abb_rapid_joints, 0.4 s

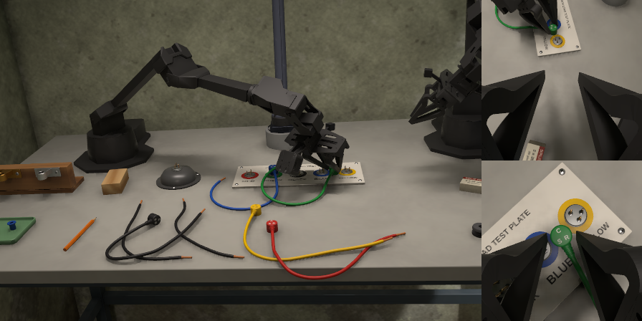R joints 64 55 45 31 72 97, 238 119 24, -37 36 -86, 66 75 3, 31. L joints 9 -17 135 44 74 68, 254 300 142, -19 -65 -74, -97 25 3, 36. Camera 1382 81 511, -92 -14 -37, -11 99 -9
T_ROB_R: MoveAbsJ [63.8,54.9,45.4,31.0,72.1,96.6], vmax, fine, tool0;
T_ROB_R: g_MoveTo 31.0;
T_ROB_L: MoveAbsJ [9.2,-16.7,134.6,44.1,74.2,68.2], vmax, fine, tool0;
T_ROB_L: g_MoveTo 36.0;

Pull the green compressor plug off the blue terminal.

T_ROB_R: MoveAbsJ [64.0,54.8,46.1,31.5,70.9,96.3], vmax, fine, tool0;
T_ROB_R: g_MoveTo 11.6;
